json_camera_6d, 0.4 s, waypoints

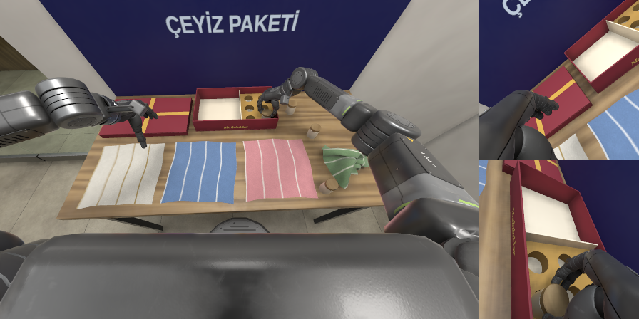R 127 -221 743, 0 49 87, -84 -47 27, 38, tips 16 19 124, 24 72 125, 6 72 125, -10 43 56, -22 42 51. L -292 -97 514, 0 49 87, 0 87 -49, 96, tips 15 12 123, 21 -106 124, 4 -106 125, -13 -107 122, -28 -104 102. Base. Head 0 60. Camera 614, 0 -49 -87
{"right": {"position": [0.127, -0.221, 0.743], "rotation": [-0.545, 0.733, -0.407, -0.838, -0.475, 0.268], "gripper": 0.038, "thumb": [0.016, 0.019, 0.124], "index": [0.024, 0.072, 0.125], "middle": [0.006, 0.072, 0.125], "ring": [-0.010, 0.043, 0.056], "little": [-0.022, 0.042, 0.051]}, "left": {"position": [-0.292, -0.097, 0.514], "rotation": [1.000, 0.000, 0.000, 0.001, 0.873, -0.487], "gripper": 0.096, "thumb": [0.015, 0.012, 0.123], "index": [0.021, -0.106, 0.124], "middle": [0.004, -0.106, 0.125], "ring": [-0.013, -0.107, 0.122], "little": [-0.028, -0.104, 0.102]}, "base": [0.000, 0.000, 0.000], "head": [0.000, 1.046]}

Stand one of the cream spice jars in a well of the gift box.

{"right": {"position": [0.127, -0.217, 0.750], "rotation": [-0.546, 0.732, -0.406, -0.837, -0.476, 0.268], "gripper": 0.023, "thumb": [0.016, 0.032, 0.122], "index": [0.023, 0.065, 0.124], "middle": [0.006, 0.065, 0.124], "ring": [-0.011, 0.042, 0.056], "little": [-0.021, 0.041, 0.052]}, "left": {"position": [-0.292, -0.097, 0.514], "rotation": [1.000, 0.000, 0.001, 0.001, 0.873, -0.487], "gripper": 0.096, "thumb": [0.015, 0.012, 0.123], "index": [0.021, -0.106, 0.124], "middle": [0.004, -0.106, 0.125], "ring": [-0.013, -0.107, 0.122], "little": [-0.028, -0.104, 0.102]}, "base": [0.000, 0.000, 0.000], "head": [0.000, 1.046]}
